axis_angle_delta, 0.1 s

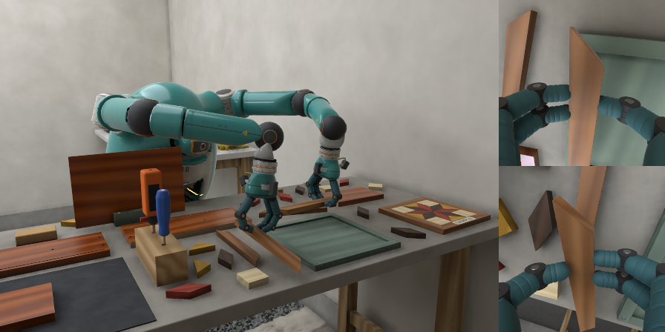R 603 -157 66, 0 -20 -98, 7 98 -20, 21, tips 0 -21 129, 12 18 131, -12 18 131. L 575 157 62, -14 1 -99, 96 -25 -14, 22, tips 0 22 130, 12 -17 130, -12 -17 130. Base. Camera 1258 -822 432, -70 69 -21, 70 71 -1

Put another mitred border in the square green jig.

right position: -0.1 -0.1 0.1; rotation: -0.12 -0.99 -0.06 0.1; gripper: 0.7; thumb: 0.0 1.2 -0.8; index: 0.0 -0.9 -0.5; middle: 0.0 -0.9 -0.4
left position: -0.1 -0.1 0.1; rotation: -0.28 -0.96 0.02 0.2; gripper: 0.8; thumb: 0.0 -1.4 -0.8; index: 0.0 0.9 -0.4; middle: 0.0 1.0 -0.4
base: 0.7 0.6 -1.0
